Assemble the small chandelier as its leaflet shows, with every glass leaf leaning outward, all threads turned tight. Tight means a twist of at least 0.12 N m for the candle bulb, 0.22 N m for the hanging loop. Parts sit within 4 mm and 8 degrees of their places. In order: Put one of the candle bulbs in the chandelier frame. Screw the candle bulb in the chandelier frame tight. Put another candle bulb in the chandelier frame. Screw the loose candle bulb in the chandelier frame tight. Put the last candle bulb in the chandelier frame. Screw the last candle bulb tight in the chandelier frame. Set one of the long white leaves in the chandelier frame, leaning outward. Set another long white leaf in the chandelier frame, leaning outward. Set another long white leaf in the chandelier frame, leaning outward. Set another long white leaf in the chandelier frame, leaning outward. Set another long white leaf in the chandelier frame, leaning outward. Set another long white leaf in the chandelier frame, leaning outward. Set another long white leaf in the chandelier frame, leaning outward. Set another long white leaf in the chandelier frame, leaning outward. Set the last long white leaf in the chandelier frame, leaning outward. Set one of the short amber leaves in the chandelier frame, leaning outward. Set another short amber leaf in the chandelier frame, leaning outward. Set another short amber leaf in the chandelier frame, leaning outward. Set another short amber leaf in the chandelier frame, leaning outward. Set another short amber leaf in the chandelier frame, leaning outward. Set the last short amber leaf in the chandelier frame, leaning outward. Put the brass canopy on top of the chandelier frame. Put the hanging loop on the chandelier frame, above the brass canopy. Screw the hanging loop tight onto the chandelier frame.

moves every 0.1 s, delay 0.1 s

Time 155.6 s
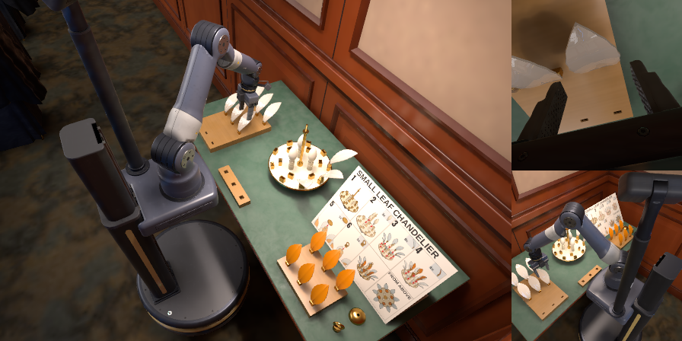C551 R493750533488599494546500411067e471632486

R499524498500500500463
R499514498
hold
hold
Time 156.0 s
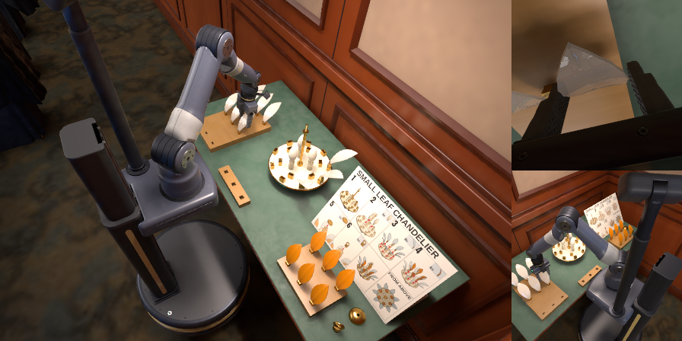C551 R493758533488599494546500411056e473636489

hold
hold
R500497499
R500485499
R500471499
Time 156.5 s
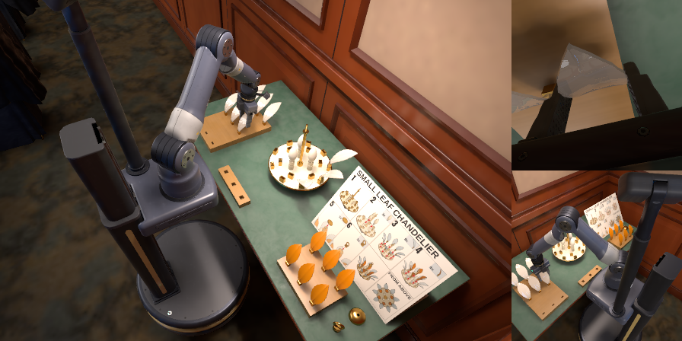C551 R493757533488599494546500411055e472635488

R501463498
R506462496
R522469490
R539479482
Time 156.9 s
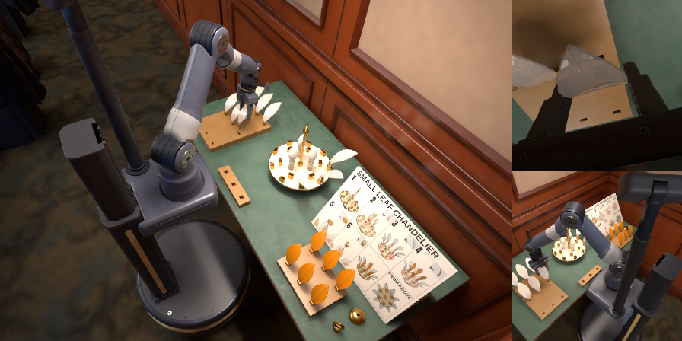C551 R495742532488599494546500411055e470628480

R551487477501500500500
R556492474
R558494473500500499500
R558494473
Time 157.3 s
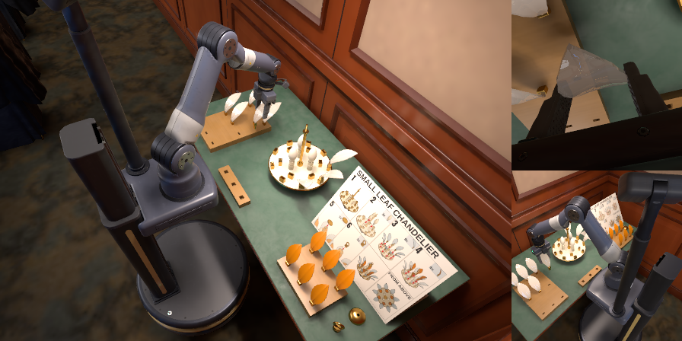C551 R517737522488599495546501411055e481629474

R558493474500500498500
R558493474
R558493474
R558494473
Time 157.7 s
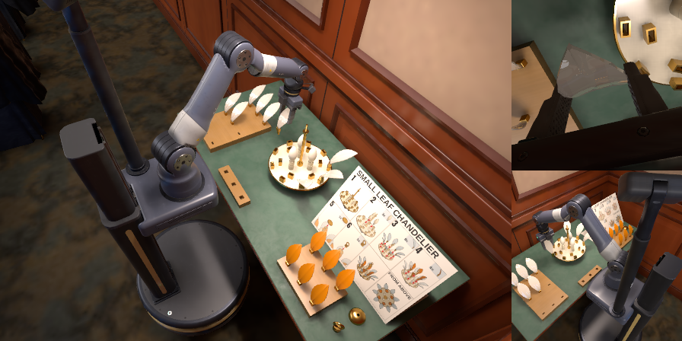C551 R543734511489599495546500411055e493635469

R558494473
R558494473501500499500
R557494474
R555495475
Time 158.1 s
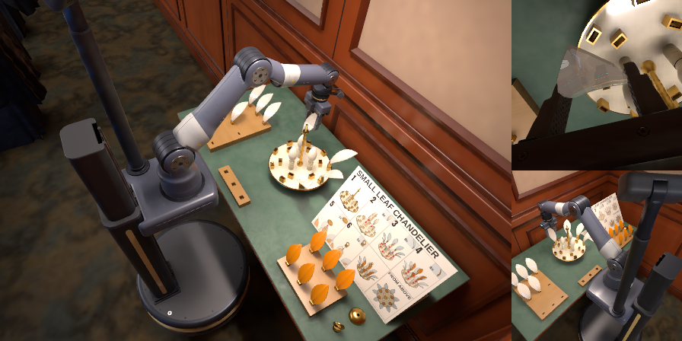C551 R569732499490599496546501411055e507647464

R542502480500500499500
R526509487
R512507494
R503502498500500499500
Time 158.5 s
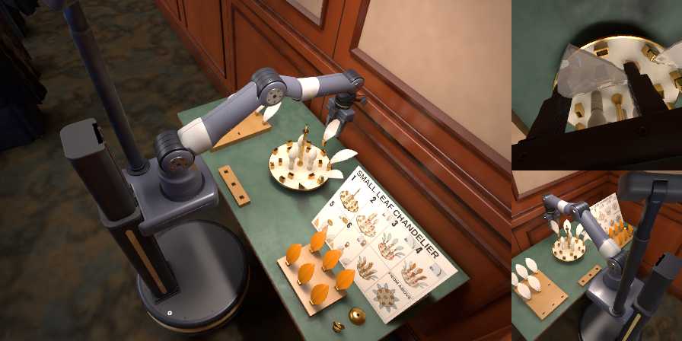C551 R585734492490599496546501411055e515659462

hold
hold
hold
hold
R499499500
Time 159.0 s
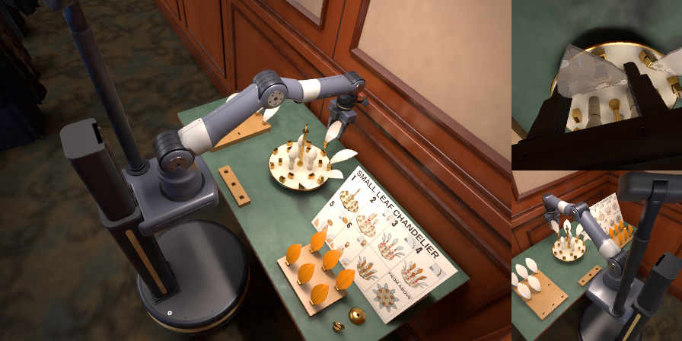C551 R586734492491599496546500411055e515659462

R498499501
hold
hold
hold
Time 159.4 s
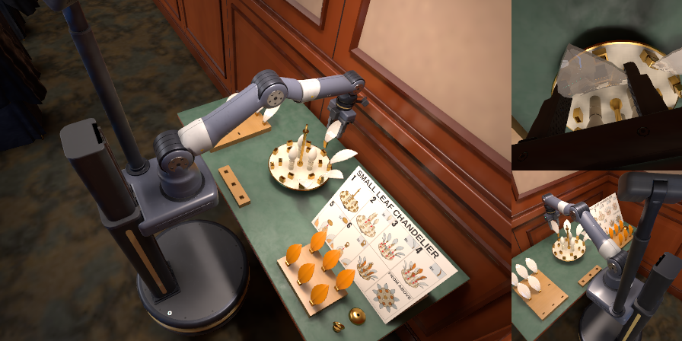C551 R585734493491599496546500411055e515659462

R500507499
R499516499
R499518499
R499515499
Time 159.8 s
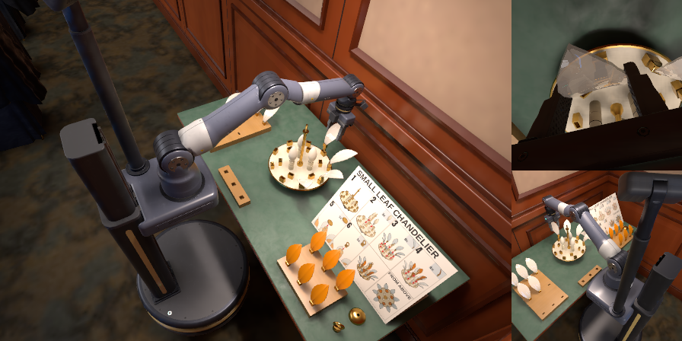C551 R585739492491599496546500411055e515661462

R499514499
R499514500
R499508500
hold
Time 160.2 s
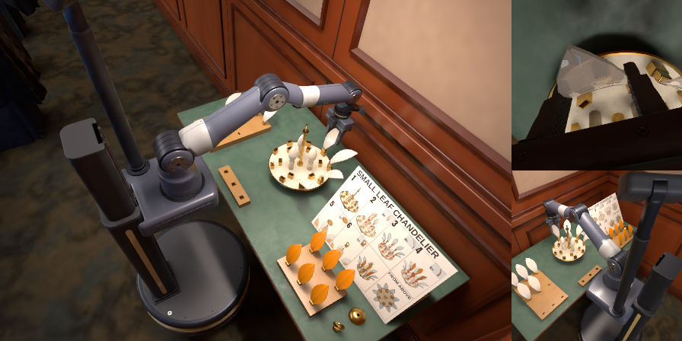C551 R585745492491599495546500411055e516663463

R499500499500500500500
hold
R499500499500500500512
hold
R499500499
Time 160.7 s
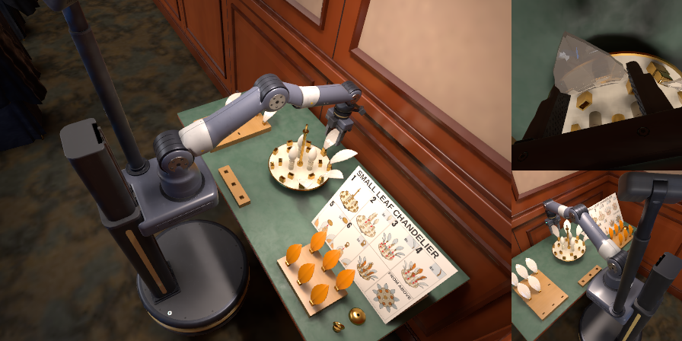C551 R585745492491599495546500411067e516663463

hold
R499496499
R500485500
R498473501
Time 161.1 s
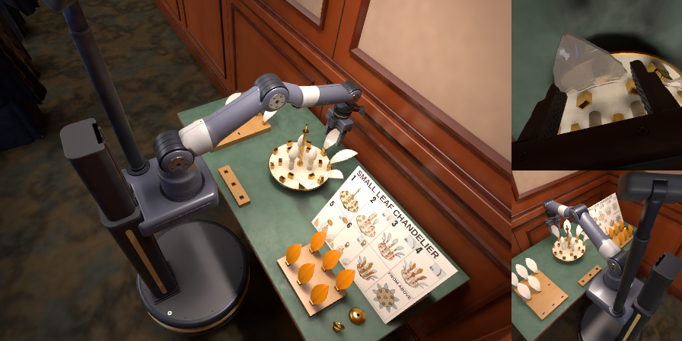C551 R585742492491599495546500411067e516662463

R487471508
R473477516
R460488523
R451498527500500501500
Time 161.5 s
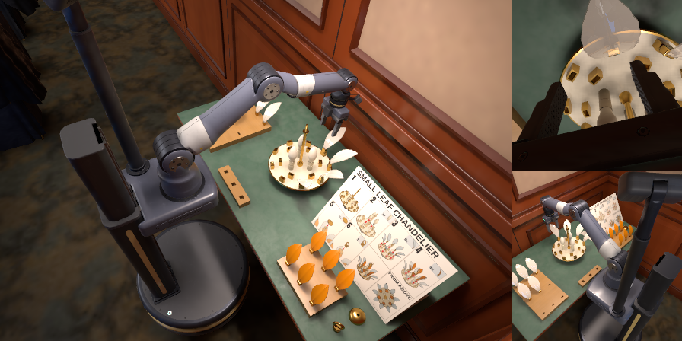C551 R575733499491600495546500411067e508650465

R447502530
R447503529
R446503529500500501500
R447502529
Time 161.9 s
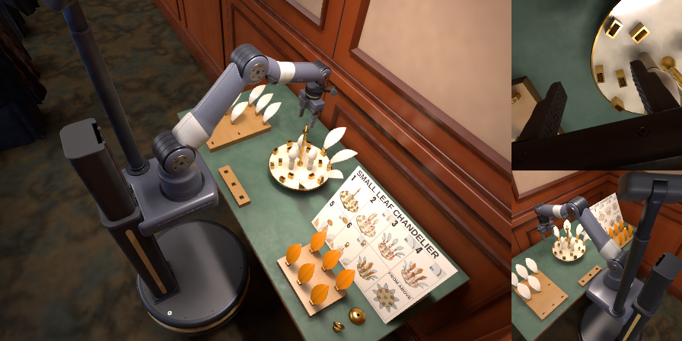C551 R552735512490599495546500411067e496639471

R448502529
R447503529
R447503529500500501500
R447503529
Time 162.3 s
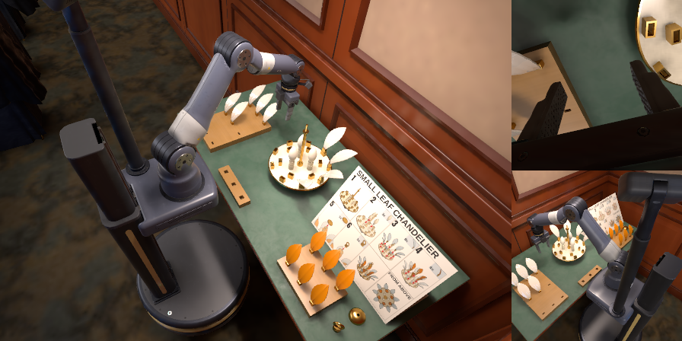C551 R529737525490599495546500411067e485634477

R448502528500500501500
R448502528
R448502529
R447503529500500501500
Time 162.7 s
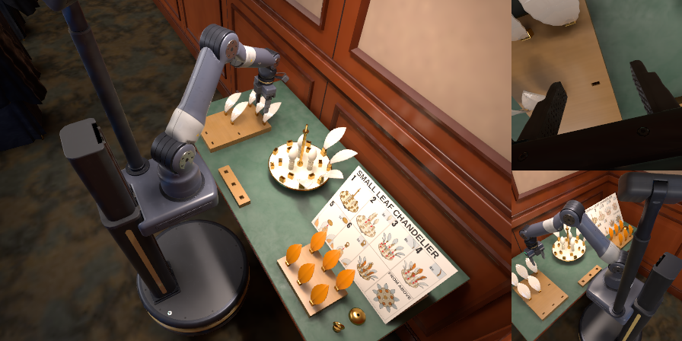C551 R506738538489599494546500411067e474632483

R448504528
R451506526
R467513517
R483520508
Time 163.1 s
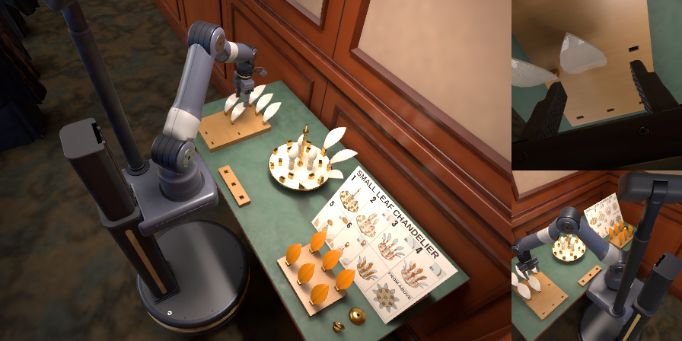C551 R486742549489599494547500411067e465634490

R494515501
hold
R500500499
hold
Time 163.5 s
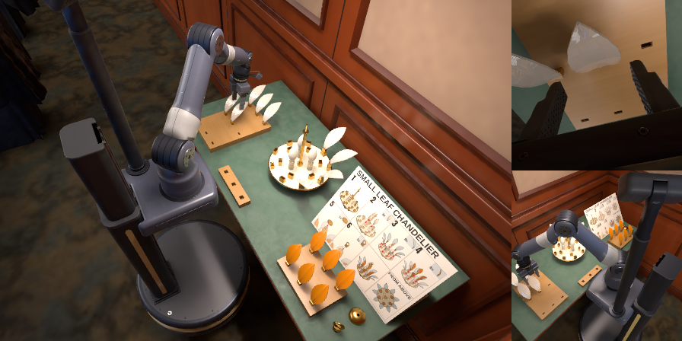C551 R484746550488599494546500411067e465636492

R500501499
R499512498
R498524497500500501500
R498528498
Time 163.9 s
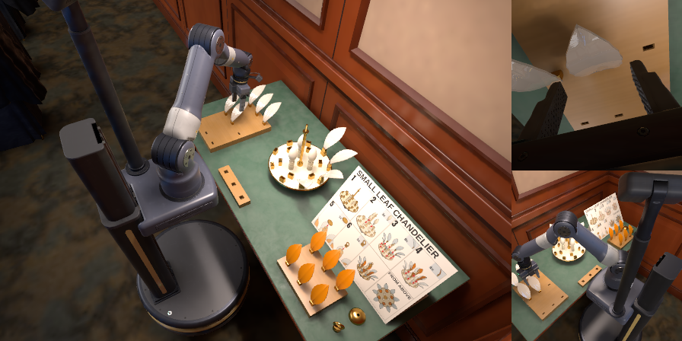C551 R484751550488599494546500411067e466638494

R498524498500500500463
R498514498
hold
R500499499
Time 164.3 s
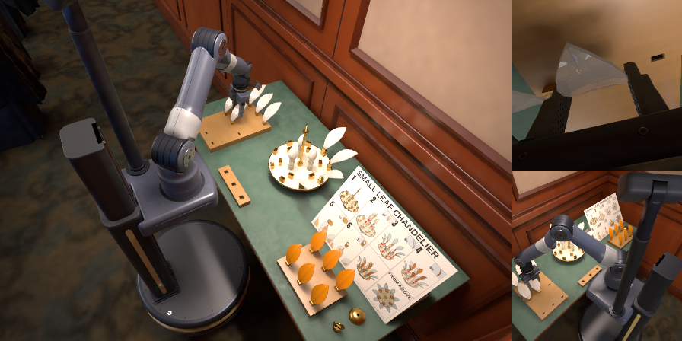C551 R484758549488599494546500411056e467642497

R500497499
R500485499
R500471499
R501462498500501500500
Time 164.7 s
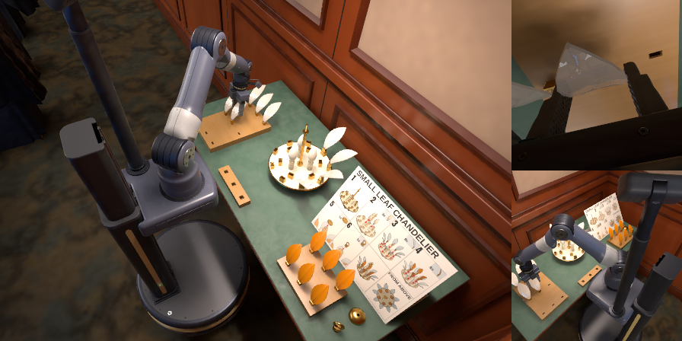C551 R484752549488599494546500411055e466639494

R503461493500504500500
R508469478500516500500
R514479462500530500500
R520487450500539500500
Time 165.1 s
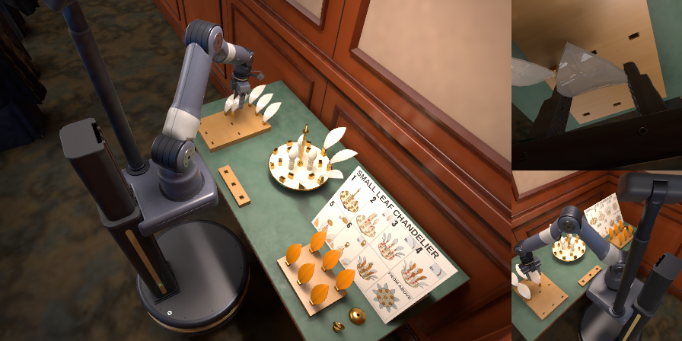C551 R487739541487599497524501403055e466628483

R523492445500543500500
R523494443499544499500
R523493444499544499500
R523493444499544499500
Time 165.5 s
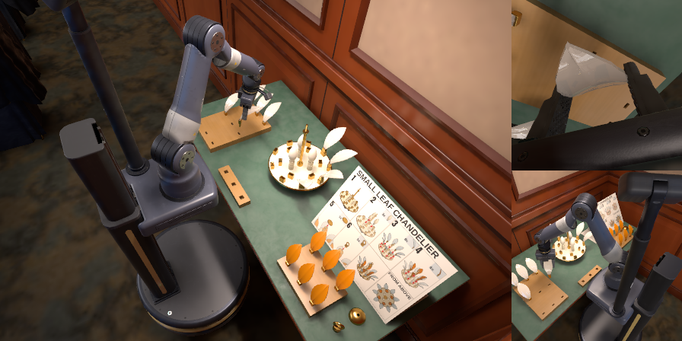C551 R498736517488599506458501409055e468618467

R523494443499544500500
R524494443499544500500
R524494444499543499500
R525494443499544499500
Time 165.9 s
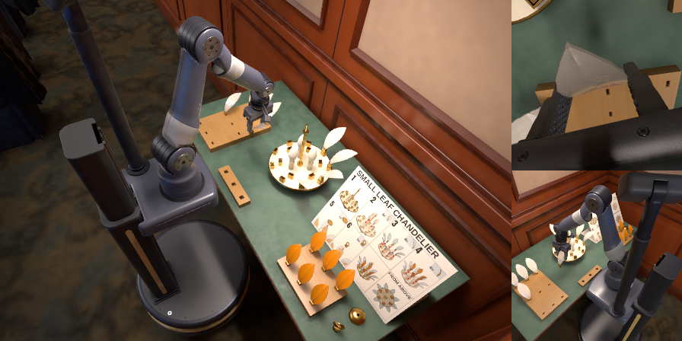C551 R508734492494599512411500455055e467613451

R524494443499544500500
R524495442498544500500
R525495442498544500500
R525494442498544500500
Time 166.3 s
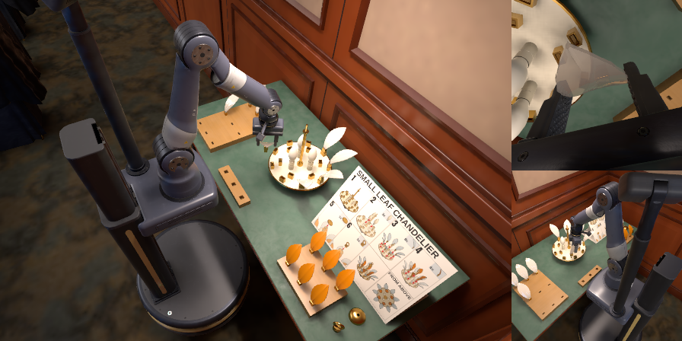C551 R519732467502599512402499521055e466610440

R523496445498542500500
R518503457499532500500
R512509472499521500500
R507508486499511500500
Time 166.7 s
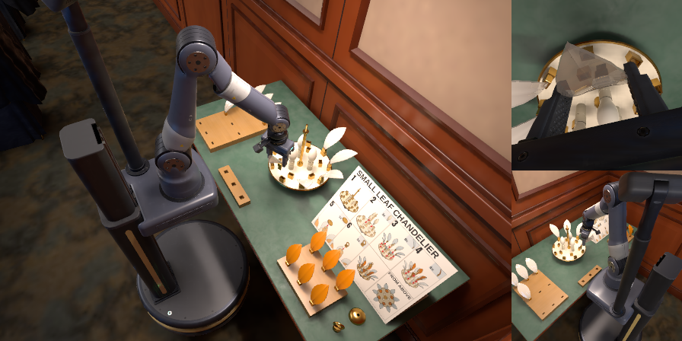C551 R526733448506599509424499565055e469611434

hold
hold
hold
hold
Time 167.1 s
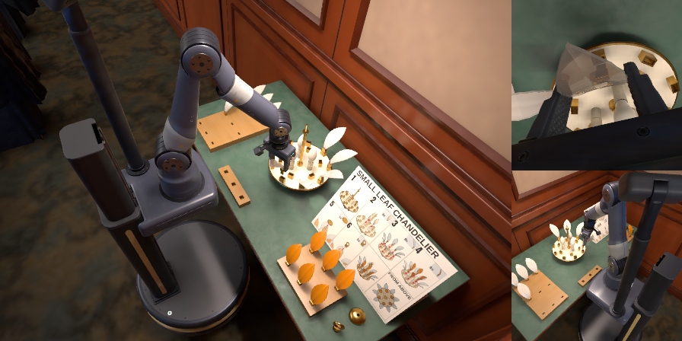C551 R527734447507599508426499567055e470611434

hold
hold
R501500500
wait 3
R500509499500500499500
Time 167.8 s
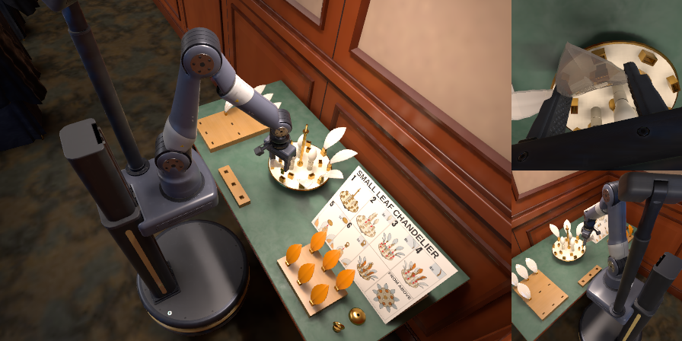C551 R528734448507599508426499567055e470611434

R500518500500500498500
R500520500
R500517500
R500515500
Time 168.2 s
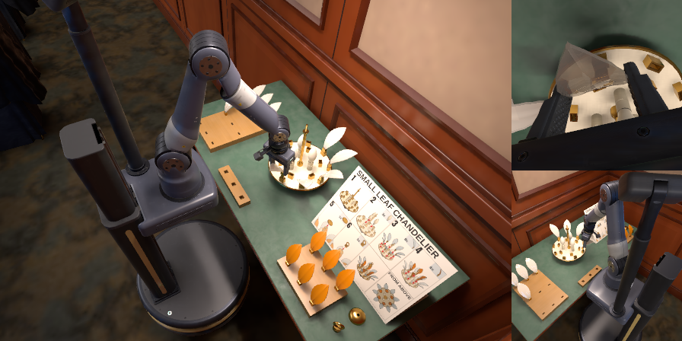C551 R528742448508599508426501567055e476614435

R499514500
R499508500
hold
R500502500
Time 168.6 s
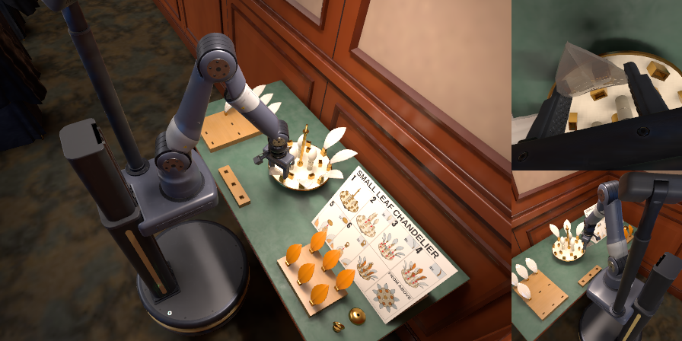C551 R528745448509599508426501567055e479615436

hold
R500502500500500500512
hold
hold
hold
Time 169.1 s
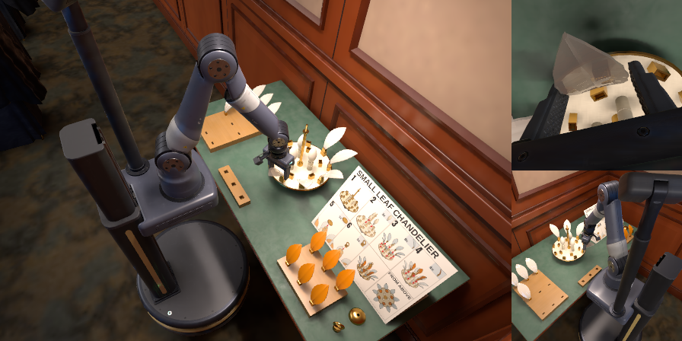C551 R528746448509599508426501567067e480616436

R499497499
R499485499
R498473501500499500500
R492472514500490500500
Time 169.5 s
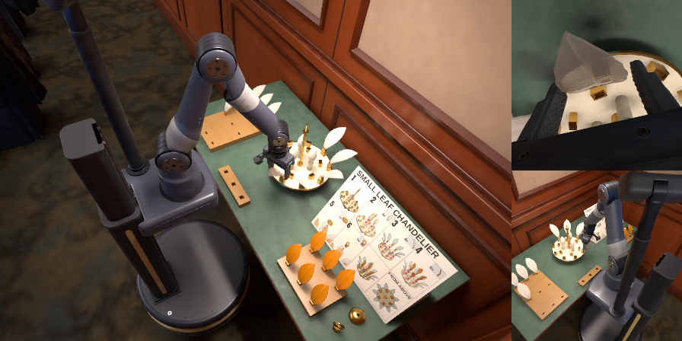C551 R528742448509599508426501567067e474613435

R486478529500480500500
R481488543500472500500
R478498552500465501500
R476503556500462501500
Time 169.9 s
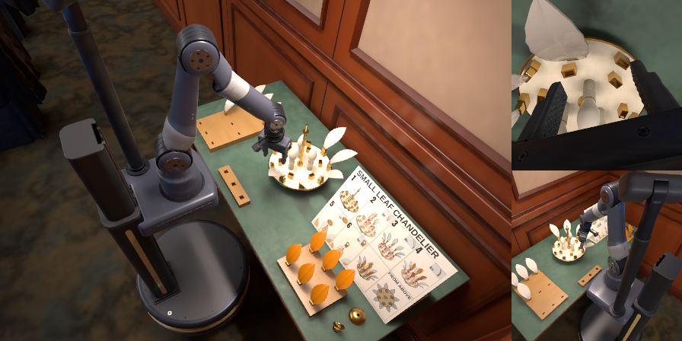C551 R521734462506599510408501539067e467611440

R476503557501462501500
R476503556501463501500
R475503556501463501500
R475503557501462501500
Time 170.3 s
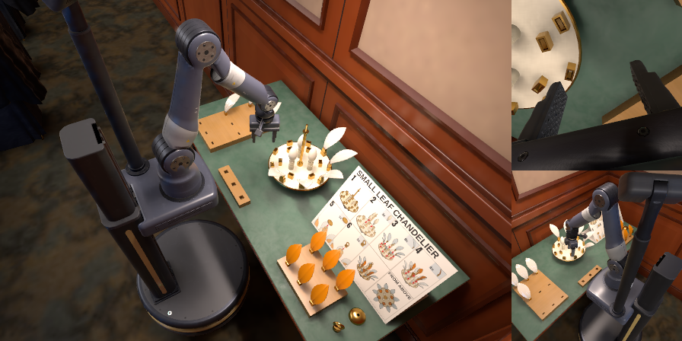C551 R510735487499599511401500483067e467613451

R476503556501462501500
R476503556501462501500
R476503555501463501500
R476503556501462501500
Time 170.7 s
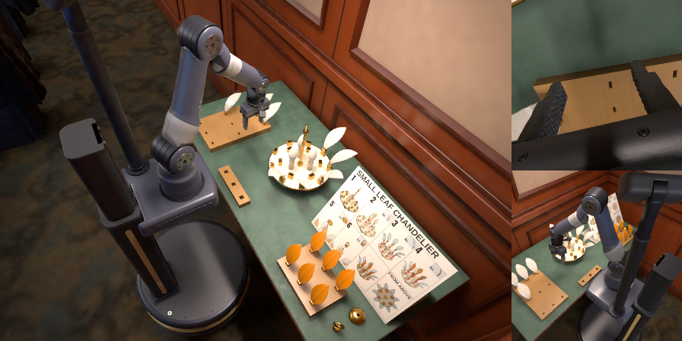C551 R500736511492599508426500433067e467617465

R477503555501462501500
R477503554501463501500
R477504555501462501500
R477504554501462501500
